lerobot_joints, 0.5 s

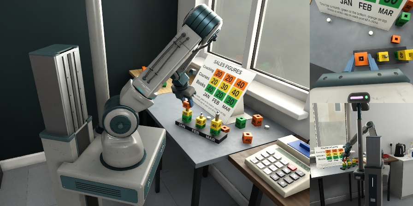R joints -21 40 63 128 -94 38 -89, 229 460 886, 22 41 -89, 87 -49 -1, 35. Torso joints 482. Base. Camera 342 -651 1414, -22 87 -43, 97 25 0
{"j1.pos": -20.8, "j2.pos": 40.4, "j3.pos": 63.2, "j4.pos": 127.6, "j5.pos": -94.0, "j6.pos": 37.9, "j7.pos": -89.1, "grip.pos": 32, "t1.pos": 482.4, "forward.pos": 0.0, "left.pos": 0.0, "turn_left.pos": 0.0}

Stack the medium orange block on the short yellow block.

{"j1.pos": -22.5, "j2.pos": 43.3, "j3.pos": 60.9, "j4.pos": 128.0, "j5.pos": -99.7, "j6.pos": 38.6, "j7.pos": -84.6, "grip.pos": 0, "t1.pos": 482.4, "forward.pos": 0.0, "left.pos": 0.0, "turn_left.pos": 0.0}
